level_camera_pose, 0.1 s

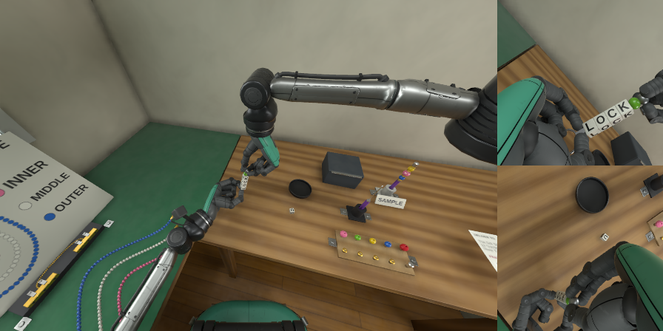R -1 338 310, -53 84 -10, 83 54 12, 4, tips 16 36 124, 24 55 126, 6 54 125, -10 40 62, -21 39 56. L -13 424 305, 97 0 26, 26 -1 -97, 0, tips 18 -36 106, 19 -56 108, 7 -44 67, -10 -42 59, -22 -41 54. Base. Head 0 38. Camera 1281, 0 72 69, 100 0 0
R500584328447584490583554512004t500500500i500500500m500500500r500500500l500500500 L497606326597500526526499403000t500500500i500500500m500500500r500500500l500500500 B500500500 E500500

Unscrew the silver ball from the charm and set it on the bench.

R499585328451584477574554540000t501507498i499494498m500496499r500500497l501501499 Lt500497498i500503499
